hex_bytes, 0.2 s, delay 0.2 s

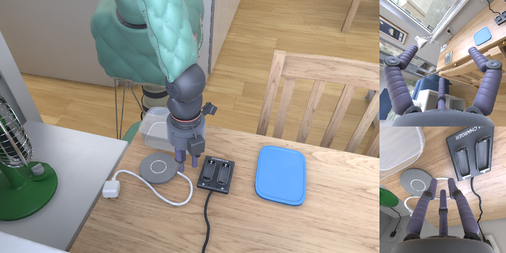R -7 576 460, 0 100 1, 100 0 -10, 26. L 370 270 916, 2 7 -100, -93 38 1, 102. Camera 631, 0 70 71, 100 0 0

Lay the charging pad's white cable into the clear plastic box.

800800800800800800BE88028017FB800800800000
